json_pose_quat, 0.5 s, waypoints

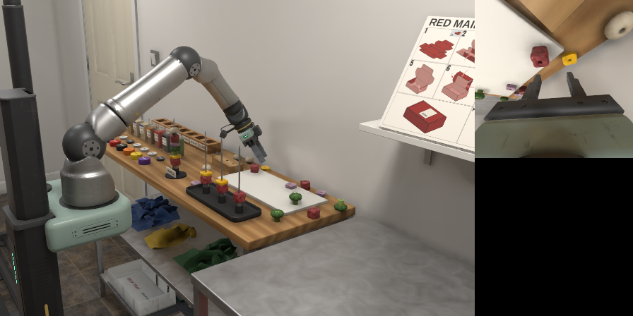R 722 72 945, 37 -37 -85, 70 71 -1, 52. Base. Camera -403 -1340 1532, 55 77 -31, 81 -58 0
{"arm": {"position": [0.722, 0.072, 0.945], "rotation": [0.250, 0.365, 0.891, -0.107], "gripper": 0.052}, "base": [0.000, 0.000, 0.000]}

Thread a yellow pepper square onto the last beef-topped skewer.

{"arm": {"position": [0.755, 0.093, 0.937], "rotation": [0.266, 0.238, 0.931, -0.070]}}
